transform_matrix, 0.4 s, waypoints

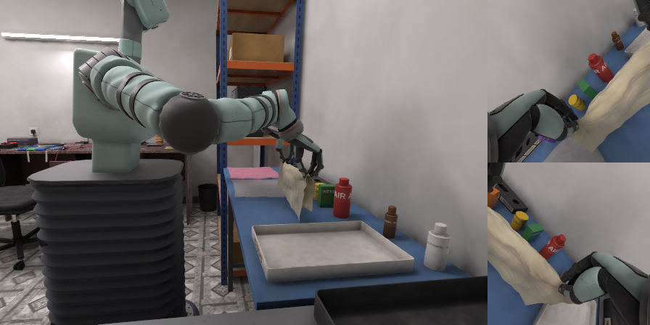R 537 -238 151, 0 -1 -100, 100 0 0, 0, tips 13 36 103, 19 46 105, 4 47 104. L 539 -32 151, 0 1 -100, -100 1 0, 0, tips 13 -36 103, 18 -47 105, 4 -47 104. Base. Camera 278 -865 308, 14 97 -19, 99 -14 1
right matrix: 0.005 1.000 0.002 0.537 1.000 -0.005 -0.006 -0.238 -0.006 0.002 -1.000 0.151; gripper: 0.000; thumb: 0.013 0.036 0.103; index: 0.019 0.046 0.105; middle: 0.004 0.047 0.104
left matrix: -0.008 -1.000 0.003 0.539 -1.000 0.008 0.007 -0.032 -0.007 -0.003 -1.000 0.151; gripper: 0.000; thumb: 0.013 -0.036 0.103; index: 0.018 -0.047 0.105; middle: 0.004 -0.047 0.104
base: 0.000 0.000 0.000

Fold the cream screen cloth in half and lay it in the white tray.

right matrix: 0.003 1.000 0.001 0.537 1.000 -0.003 0.000 -0.238 0.000 0.001 -1.000 0.151; thumb: 0.014 0.044 0.100; index: 0.018 0.038 0.102; middle: 0.004 0.045 0.103
left matrix: -0.008 -1.000 0.002 0.539 -1.000 0.008 0.007 -0.032 -0.007 -0.002 -1.000 0.151; thumb: 0.014 -0.044 0.100; index: 0.018 -0.040 0.102; middle: 0.004 -0.046 0.104
